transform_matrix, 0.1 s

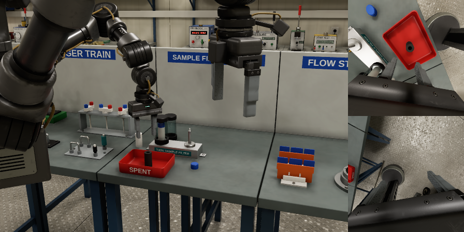R 467 -428 399, 0 0 -100, 0 -100 0, 110. L 472 187 122, 0 0 -100, -100 -8 0, 48. Base. Camera 126 -1021 591, 33 89 -31, 93 -36 -2
right matrix: 1.000 -0.001 0.000 0.467 -0.001 -1.000 0.001 -0.428 0.000 -0.001 -1.000 0.399; gripper: 0.110
left matrix: 0.081 -0.997 0.000 0.472 -0.997 -0.081 0.000 0.187 0.000 0.000 -1.000 0.122; gripper: 0.048
base: 0.000 0.000 0.000

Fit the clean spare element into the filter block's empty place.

right matrix: 1.000 -0.001 0.000 0.467 -0.001 -1.000 0.000 -0.427 0.000 0.000 -1.000 0.399
left matrix: 0.142 -0.990 0.000 0.479 -0.990 -0.142 0.000 0.238 0.000 0.000 -1.000 0.142
